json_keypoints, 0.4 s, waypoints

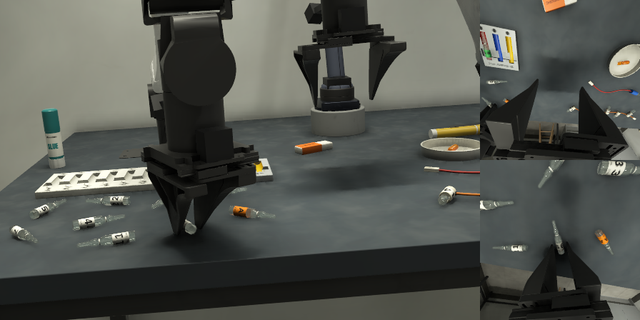R 468 -262 12, 0 0 -100, -45 89 0, 23. L 269 -48 108, 3 3 -100, 2 100 3, 75. Camera 1046 -216 218, -97 3 -24, 4 100 -7
{"right": {"points": [468.6, -262.4, 131.9, 478.1, -281.7, 11.9, 458.6, -243.3, 11.9]}, "left": {"points": [266.0, -51.7, 228.1, 270.3, -0.2, 109.8, 268.5, -95.1, 106.6]}}

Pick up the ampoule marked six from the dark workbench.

{"right": {"points": [468.7, -262.5, 131.9, 476.8, -279.1, 11.9, 460.0, -246.0, 11.9]}, "left": {"points": [266.0, -51.7, 228.1, 270.3, -0.3, 109.8, 268.5, -95.2, 106.6]}}
